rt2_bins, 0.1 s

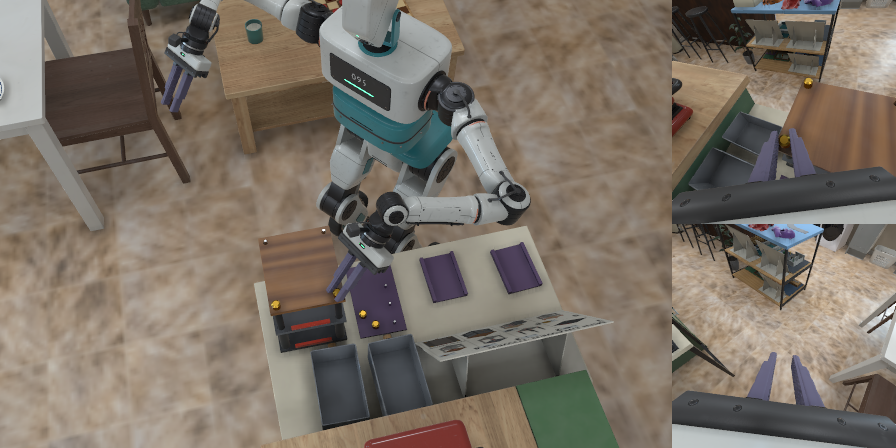R 472 -406 324, 64 -6 -77, -9 -100 0, 28. L 608 301 275, 65 -11 -75, -18 -98 -1, 20. Base. Camera 1153 812 1819, -38 -35 -85, -64 77 -3

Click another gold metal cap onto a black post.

0 128 128 128 128 128 128 200 128 128 126 128 128 128 255 128 128 128
